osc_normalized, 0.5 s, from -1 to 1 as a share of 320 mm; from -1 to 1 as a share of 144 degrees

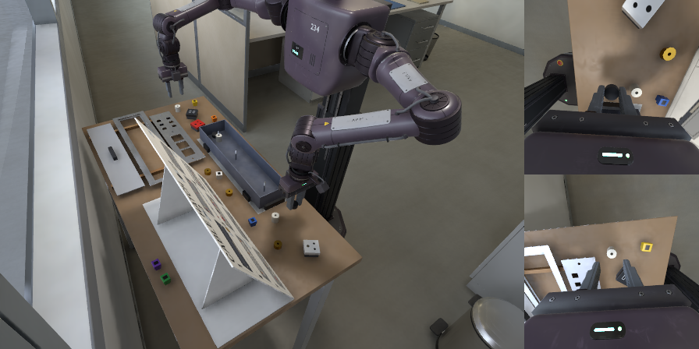R 416 -472 93, -1 0 -100, -100 0 1, 42. L 340 282 65, 0 0 -100, 100 0 0, 26. Base. Camera 841 774 830, -43 -58 -69, -83 55 6

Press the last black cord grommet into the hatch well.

[0.003, -0.003, -0.003, 0.000, 0.000, 0.000, 0.24, 0.061, -0.262, 0.099, 0.000, 0.000, 0.000, 0.99, 0.000, 0.000, 0.000]
